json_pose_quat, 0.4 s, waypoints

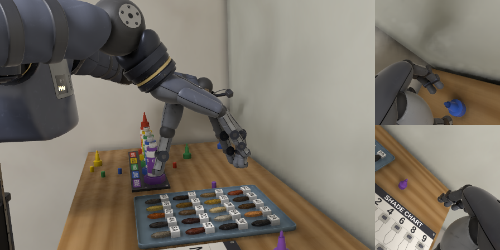R 406 -315 238, 0 0 -100, 96 30 0, 96, tips 15 -12 123, 21 106 124, 4 106 125, -13 107 122, -28 104 102. L 526 721 71, 0 0 -100, -52 -86 0, 44, tips 15 -18 124, 24 -76 125, 7 -76 125, -10 -40 66, -22 -40 59. Base. Camera 395 -871 395, 0 98 -18, 100 -1 -5
{"right": {"position": [0.406, -0.315, 0.238], "rotation": [0.001, 0.593, 0.805, 0.001], "gripper": 0.096, "thumb": [0.015, -0.012, 0.123], "index": [0.021, 0.106, 0.124], "middle": [0.004, 0.106, 0.125], "ring": [-0.013, 0.107, 0.122], "little": [-0.028, 0.104, 0.102]}, "left": {"position": [0.526, 0.721, 0.071], "rotation": [0.000, 0.963, -0.268, -0.001], "gripper": 0.044, "thumb": [0.015, -0.018, 0.124], "index": [0.024, -0.076, 0.125], "middle": [0.007, -0.076, 0.125], "ring": [-0.010, -0.040, 0.066], "little": [-0.022, -0.040, 0.059]}, "base": [0.000, 0.000, 0.000]}

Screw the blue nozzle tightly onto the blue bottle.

{"right": {"position": [0.406, -0.315, 0.237]}, "left": {"position": [0.526, 0.720, 0.021], "gripper": 0.031, "thumb": [0.015, -0.023, 0.124], "index": [0.024, -0.070, 0.125], "middle": [0.007, -0.069, 0.125], "little": [-0.021, -0.040, 0.059]}}
